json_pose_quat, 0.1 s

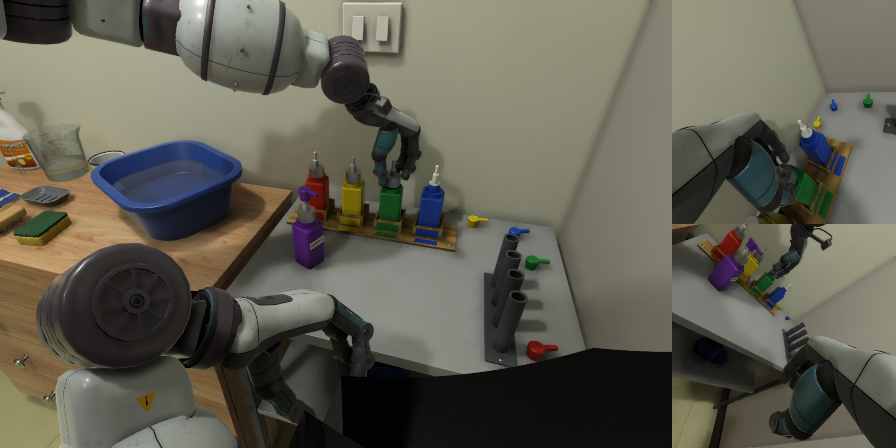R 377 -19 911, 0 -39 -92, 95 -29 12, 50, tips 22 23 154, 30 93 155, 6 93 154. L 858 68 940, -1 -1 -100, -90 44 0, 32, tips 21 -30 153, 29 -86 155, 5 -79 153. Base. Camera 163 -145 1306, 74 37 -57, 44 -90 -2
{"right": {"position": [0.377, -0.019, 0.911], "rotation": [0.161, 0.795, 0.573, -0.115], "gripper": 0.050, "thumb": [0.022, 0.023, 0.154], "index": [0.030, 0.093, 0.155], "middle": [0.006, 0.093, 0.154]}, "left": {"position": [0.858, 0.068, 0.940], "rotation": [0.005, 0.529, -0.849, 0.001], "gripper": 0.032, "thumb": [0.021, -0.030, 0.153], "index": [0.029, -0.086, 0.155], "middle": [0.005, -0.079, 0.153]}, "base": [0.000, 0.000, 0.000]}

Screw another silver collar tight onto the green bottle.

{"right": {"index": [0.030, 0.092, 0.155], "middle": [0.006, 0.094, 0.154]}, "left": {"position": [0.859, 0.069, 0.940], "rotation": [0.005, 0.645, -0.764, 0.002], "gripper": 0.031, "thumb": [0.021, -0.031, 0.153], "index": [0.030, -0.086, 0.155]}}
